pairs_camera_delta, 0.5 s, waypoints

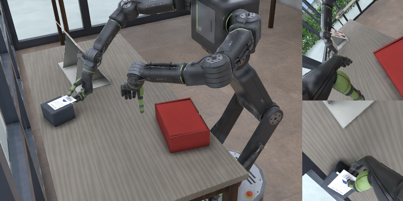R -379 -19 1744, -68 67 -29, 33 64 70, 18, tips 16 30 124, 23 63 125, 6 63 125, -10 40 66, -22 39 60. L -57 10 1489, 6 84 54, 35 49 -80, 96, tips 15 12 123, 21 -106 124, 4 -106 125, -12 -107 122, -28 -104 102. Base. Camera 975, -7 -84 -54

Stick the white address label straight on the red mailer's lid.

R: position x=+0 y=+0 z=+0 grip=-17 thumb thumb_x=-1 thumb_y=+9 thumb_z=+0 index index_x=+0 index_y=-9 index_z=+0 middle middle_x=+0 middle_y=-9 middle_z=+0 ring ring_x=+0 ring_y=+0 ring_z=+0 little little_x=+0 little_y=+0 little_z=+0 | L: position x=+0 y=+0 z=+0 rotation rx=+0.0 ry=+0.0 rz=+0.1 thumb thumb_x=+0 thumb_y=+0 thumb_z=+0 middle middle_x=+0 middle_y=+0 middle_z=+0 little little_x=+0 little_y=+0 little_z=+0 | base forward=+0 left=+0 turn_left=+0.0
